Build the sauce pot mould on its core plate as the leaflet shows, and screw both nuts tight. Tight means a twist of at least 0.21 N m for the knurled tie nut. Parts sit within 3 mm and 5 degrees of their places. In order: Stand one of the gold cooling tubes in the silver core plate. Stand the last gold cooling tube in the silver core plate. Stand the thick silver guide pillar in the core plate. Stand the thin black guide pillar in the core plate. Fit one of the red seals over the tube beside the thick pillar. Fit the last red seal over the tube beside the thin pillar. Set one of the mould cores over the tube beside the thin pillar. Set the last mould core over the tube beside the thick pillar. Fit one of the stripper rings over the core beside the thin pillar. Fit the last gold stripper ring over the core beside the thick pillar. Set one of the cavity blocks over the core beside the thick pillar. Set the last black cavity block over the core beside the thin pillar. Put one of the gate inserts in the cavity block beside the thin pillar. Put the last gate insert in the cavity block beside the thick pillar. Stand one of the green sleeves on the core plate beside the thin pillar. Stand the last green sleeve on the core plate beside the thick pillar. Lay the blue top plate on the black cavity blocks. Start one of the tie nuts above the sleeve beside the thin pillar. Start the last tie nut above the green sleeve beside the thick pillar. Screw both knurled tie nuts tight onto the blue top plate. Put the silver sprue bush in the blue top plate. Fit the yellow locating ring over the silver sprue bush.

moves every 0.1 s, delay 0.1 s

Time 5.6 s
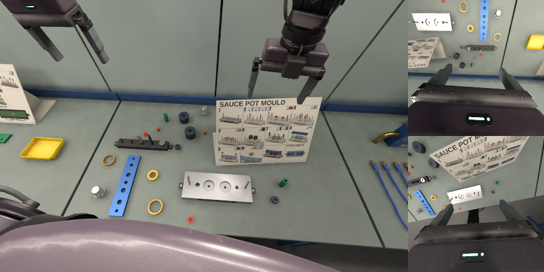C554 R542575331500600500598500480110e583497267 L424557344506600508401505512110e400494265

L457502497505495495500
L456506495505495494500e479516485
L456512493504495494500e479518484
L458518491504495494500e478523486
L461525491504496493500e478528487
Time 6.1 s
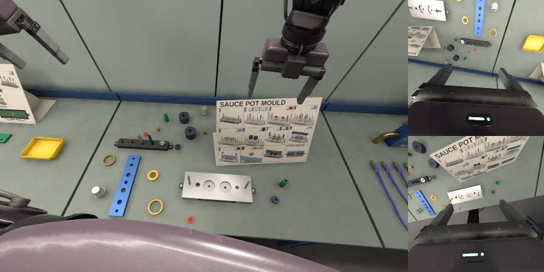C554 R542575331500600500598500480110e583497267 L399560342516597518401515504110e388504255

L465531491503498492500e479531490
L471538492502499493500e481533494
L479544494502500493500e482535498
L487548496501502493500e484537502
L495551498500503494500e487538507
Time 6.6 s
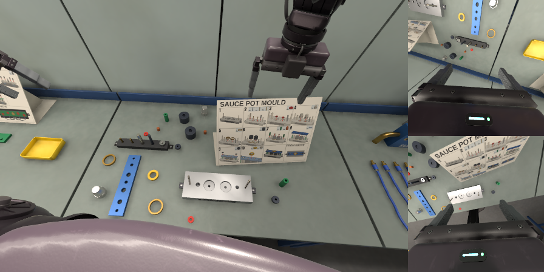C554 R542575332500600500598500480110e584497267 L381580339530593524405530501110e377522249

L503554500499504495500e490539511
L510554503499505495500e493538515
L517553505498507497500e496535520
L522551506498509499500e500531525
L526547507498510500500e503528528
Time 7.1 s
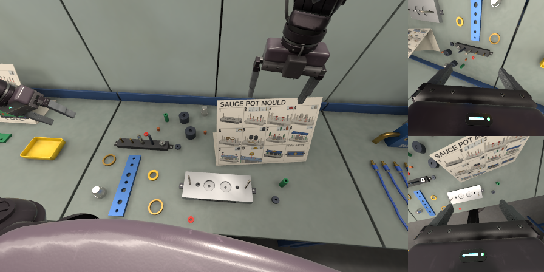C554 R543575332500600500598500480110e584497267 L383610341541589519409540510110e372542255

L528542508498511501500
L529536509499513503500
L527532510499514504500e510519532
L525526511500514506500e512510532
L522520513501514507500e513503532
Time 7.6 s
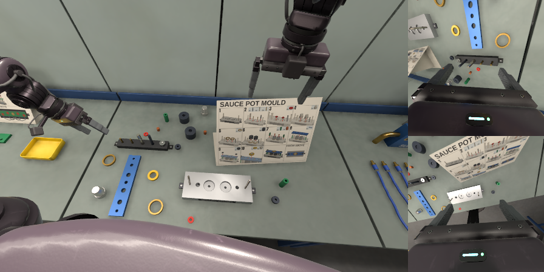C554 R543575331500600500598500480110e584497267 L398634346542591505412538529110e375555270

L518517511500513508500e515502531
L514511512501513509500e515500530
L510507512502513510500e515496526
L506503513503512510500e514494523
L503500513502510510500e516492522
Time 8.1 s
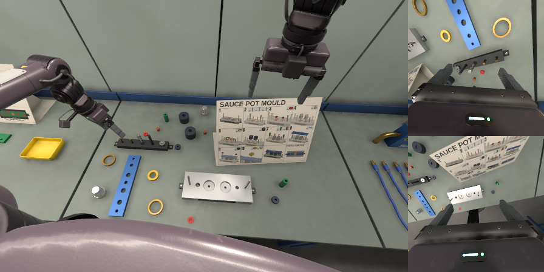C554 R542575331500600500598500480110e583497267 L407642354527596497418524553110e382554284

L501498512502509510500e515492520
L499496512502509510500e514492519
L497494511502507509500e512491516
L496493510502506507500e512491513
L496494507502505506500e508493509
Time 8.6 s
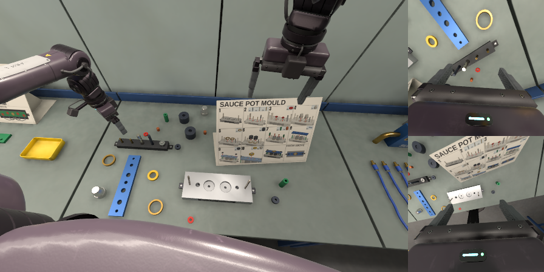C554 R542575331500600500598500480110e583497267 L406641362508600498426508567110e388550293

L497494505502503505500e507495507
L498495503501502504500e508496508
L500497501501502502500
hold
L501499499500500500500
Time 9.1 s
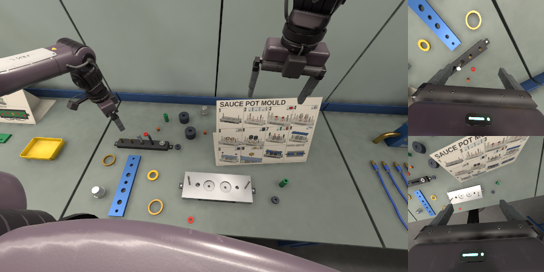C554 R542574331500600500598500480110e583497267 L404639365500600500430500571110e390547296

hold
hold
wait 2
L501498497
L501497496
hold
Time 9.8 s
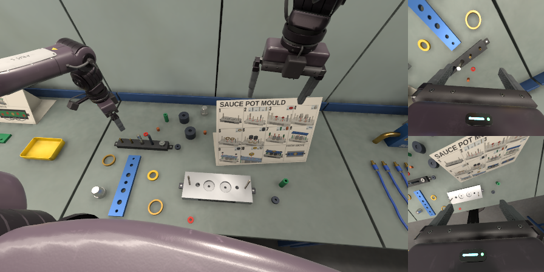C554 R542575331500600500598500480110e583497267 L404639365500600500430500572110e390547296

hold
hold
R508504500500498500500 L498508498500500500460
R516510502500497500500 L494518497500500501460
R525515504501495501500 L490528496500500501460
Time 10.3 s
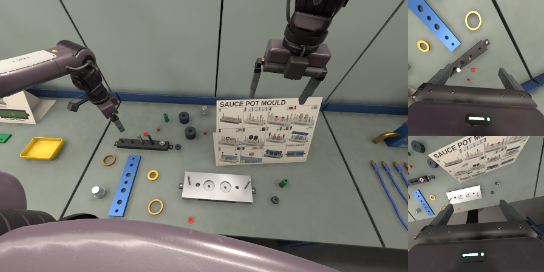C554 R545576332500600500598500482110e584497267 L403642365500600500430500572110e390547296

R532519506501493500500 L488535495
R537522506500492500500 L490537495501500500460
R540524507500492500500e511509503 L493533496501500500460
R541525507500492500500e509509503 L496525497500500500460
R541525507500491500500e512516506 L499516498
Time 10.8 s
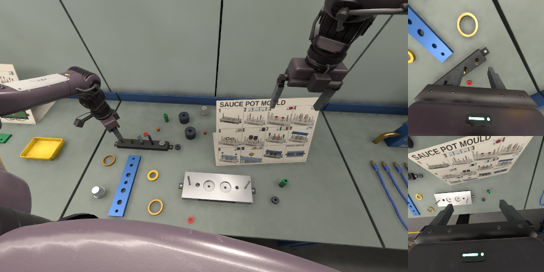C554 R563588336500600500600500496110e592502266 L398661363499600499430500572049e392554297

R541525508501491500500e514520508 L500509498
R541525508501492500500e514522508 L501503499
R541525507501492500500e513524509
R541525507500491499500e511525510
R541525507500491499500e508523510
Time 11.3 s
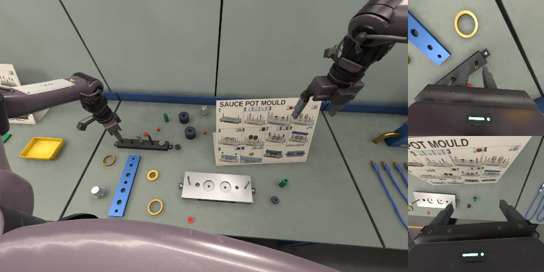C554 R586602342499600500599501513110e600512269 L397664363500600500430500572031e393557298

R539524507500492500500e506524511
R536521507501493500500e505523510
R531518505501493500500e503521510 L501499498
R522513503501495499500e500516509
R514508501500497499500
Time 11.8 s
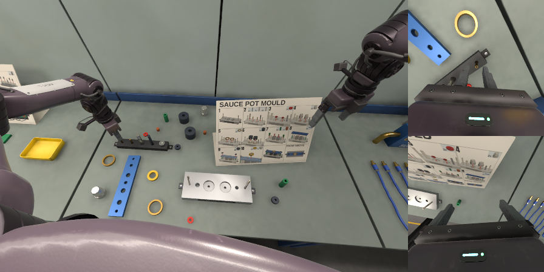C554 R605615346500600500596501527110e605525272 L397665363500600500430500572031e392557298

R507503500
hold
hold
hold
hold
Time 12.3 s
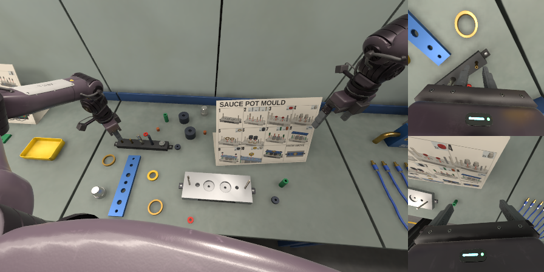C554 R607616347500600500596500529110e605527274 L397664363500600500430500572031e393557298

hold
R500500497
R500499496
R501499497
hold
hold
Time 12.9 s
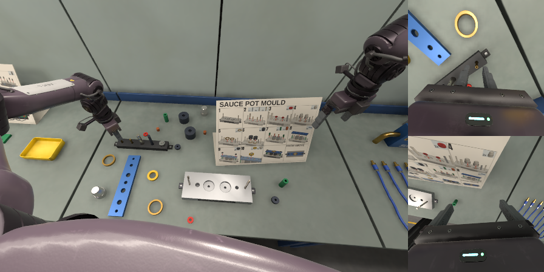C554 R607616347500600500596500529110e605526273 L397664363500600500430500572031e393557298

hold
L500507499
L500515499501500500500
L500516499
L500512499
L501508499
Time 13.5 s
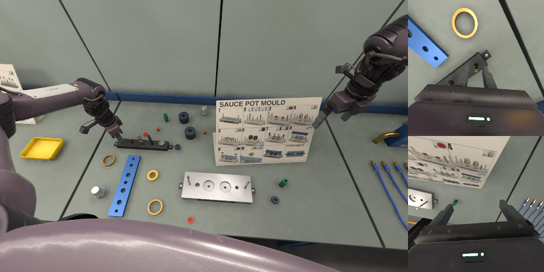C554 R607616347500600500596500529110e605526273 L397670363500600500430500572031e394559299

L501504498
hold
hold
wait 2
L501499499500500500470
hold
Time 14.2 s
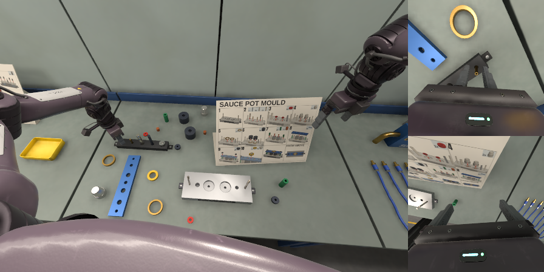C554 R607616347500600500596500529110e605526273 L397673363500600500430500572031e395561300

hold
hold
hold
hold
hold
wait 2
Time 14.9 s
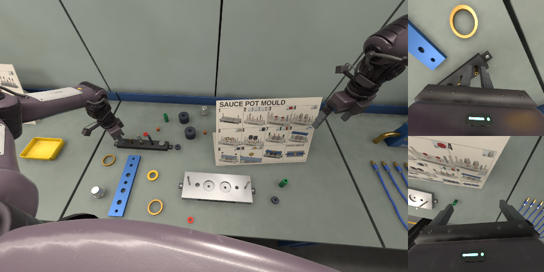C554 R607616347500600500596500529110e605526273 L397673363500600500430500572013e395561300

hold
L500497498
L500489498
L503480497
L512475488500501500500e491485494
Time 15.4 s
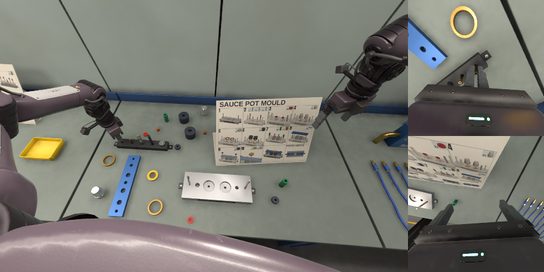C554 R607616347500600500596500529110e605526273 L397670363500600500430500572007e394560299

L523473479500502500500
L532472473500503500500
L538474471499503500500
L541476471499503500500
L543478472499504499500
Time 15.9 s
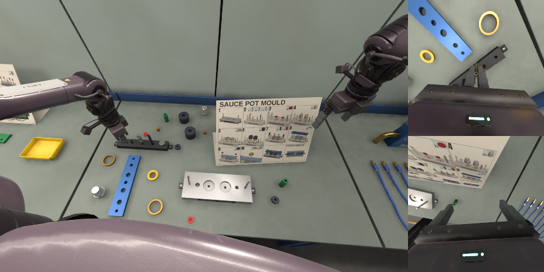C554 R607616347500600500596500529110e605526274 L413655352500600501434499575007e386553291

Re497502504 L545480474500504499500e502493503
L547482475500504500500
L548485475499504500500
L549487476499503500500
L550489477500503500500
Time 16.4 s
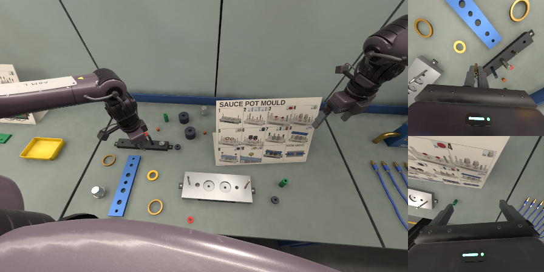C554 R607616347500600500596500529110e605527274 L439646338500600500439500580007e386550292

L550492478500504500500e523496524
L551496479499504500500e529496528
L551499480499503499500e535500528
L551503479500503499500e538502527
L550507479500504500500
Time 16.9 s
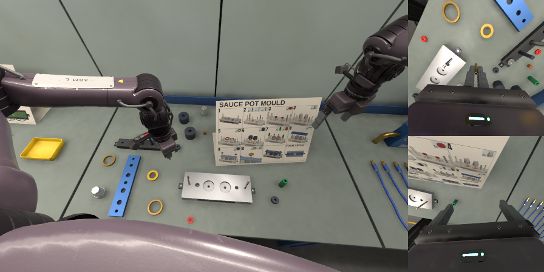C554 R607617347500600500596500529110e605527274 L467644327500600500445500583007e399549305

L549511479500504500500
L547515479500504499500
L545519478501504499500
L541523477501503500500e547517512
L533524479500503500500e539515508
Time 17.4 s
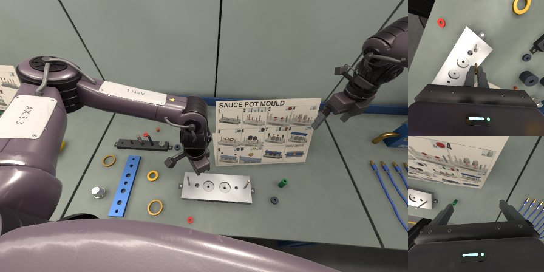C554 R607617347500600500596500529110e604527273 L494653316500600500451500587007e423556317

L523523483500503499500
L512520489
L504516495
L499512498
L498508499
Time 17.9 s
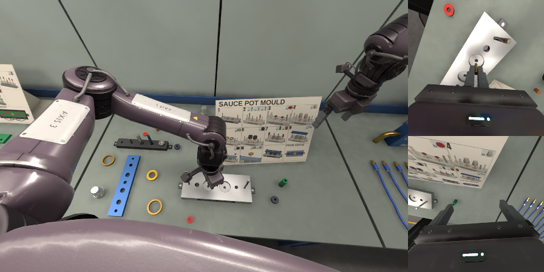C554 R607616347500600500596500529110e604526273 L503663310500600500454500589007e437562319

L499504500
hold
L499500499
hold
hold
hold
